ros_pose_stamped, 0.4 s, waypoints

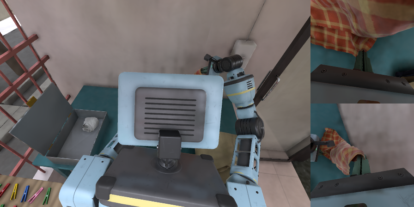R 747 -161 1040, 59 43 -68, 78 -11 61, 2. L 639 -56 774, 18 -6 -98, -37 -93 -1, 2. Base. Camera -32 17 1569, 67 8 -74, 14 -99 2
right_pose: {position: {x: 0.7465, y: -0.1608, z: 1.0402}, orientation: {x: 0.633, y: 0.663, z: 0.394, w: 0.071}}
right_gripper: {position: 0.0020}
left_pose: {position: {x: 0.6387, y: -0.0561, z: 0.7744}, orientation: {x: 0.978, y: -0.189, z: 0.093, w: 0.011}}
left_gripper: {position: 0.0023}
base: {forward: 0.0000, left: 0.0000, turn_left: 0.000}

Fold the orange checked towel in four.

right_pose: {position: {x: 0.7360, y: -0.1599, z: 1.0401}, orientation: {x: 0.693, y: 0.609, z: 0.385, w: -0.014}}
right_gripper: {position: 0.0000}
left_pose: {position: {x: 0.6349, y: -0.0434, z: 0.8036}, orientation: {x: 0.969, y: -0.217, z: 0.120, w: 0.015}}
left_gripper: {position: 0.0000}
